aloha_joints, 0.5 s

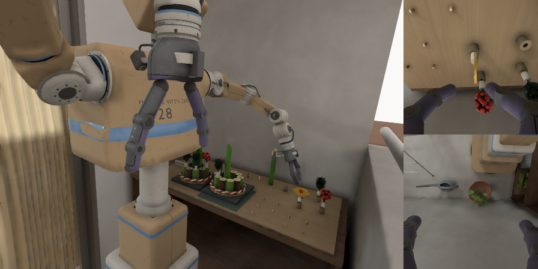R joints 141 34 -109 114 -83 42 75, 324 -249 465, 0 0 -100, 0 100 0, 126, tips 0 -74 146, 0 74 147. L joints 7 84 -33 96 -39 -10 3, 364 550 151, 43 -1 -90, -1 100 -1, 38, tips 0 28 146, 0 -27 146. Torso joints 604. Base. Camera 533 -480 560, -56 80 -23, 81 59 5
[0.126, 1.464, -0.572, 1.681, -0.678, -0.182, 0.050, 0.30, 0.000, 0.028, 0.146, 0.000, -0.027, 0.146, 2.462, 0.591, -1.910, 1.992, -1.457, 0.731, 1.317, 1.00, 0.000, -0.074, 0.146, 0.000, 0.074, 0.147, 0.604, 0.000, 0.000, 0.000]

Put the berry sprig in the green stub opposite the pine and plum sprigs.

[0.476, 1.072, -0.593, 1.188, -0.881, -0.346, -0.160, 0.30, 0.000, 0.028, 0.146, 0.000, -0.028, 0.146, 2.464, 0.593, -1.908, 1.997, -1.457, 0.732, 1.320, 1.00, 0.000, -0.074, 0.146, 0.000, 0.074, 0.147, 0.604, 0.000, 0.000, 0.000]
